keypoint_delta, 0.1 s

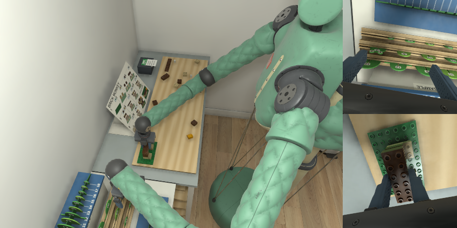R -157 1268 819, 0 100 0, 99 0 -14, 31. L -213 1084 457, 0 100 0, -23 0 -97, 110. Base. Camera 2112, -1 77 64, 100 1 0

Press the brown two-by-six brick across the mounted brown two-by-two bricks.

R501504499529501495469501504 L500500500500500500500500500 B500500500
